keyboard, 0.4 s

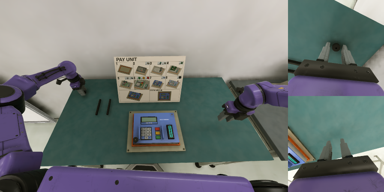R 415 518 236, 0 100 0, 99 0 -15, 30. L -440 612 490, 0 100 0, -20 0 98, 38. Base. Camera 634, 0 81 59, 100 0 0

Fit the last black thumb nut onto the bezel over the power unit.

L> f1 x38
